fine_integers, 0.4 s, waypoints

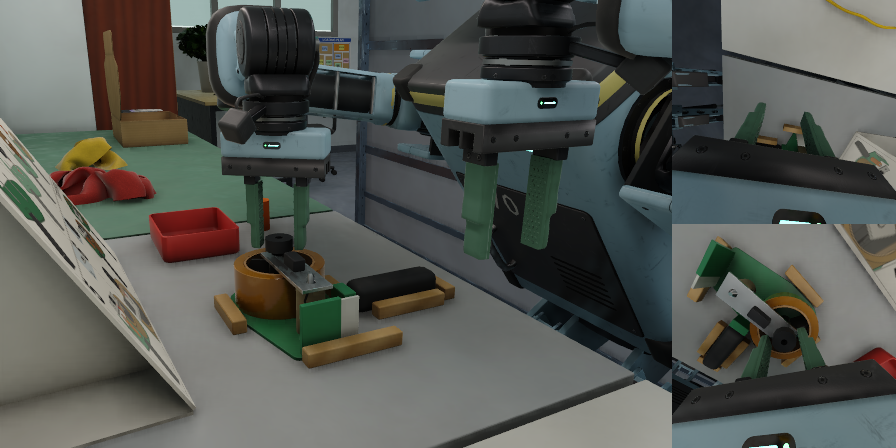R 472 7 82, 0 1 -100, 86 -51 0, 38. L 360 249 141, 1 0 -100, 100 6 1, 50. Base. Camera 656 579 279, -39 -87 -29, -91 40 1
47220,725,8223,-27246,-15499,-149,3772,35984,24907,14146,21532,22756,88,5012,0,0,0

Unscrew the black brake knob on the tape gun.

47238,716,9075,-31102,-3961,6,3772,35958,24901,14135,21533,22755,90,5012,-7,5,0
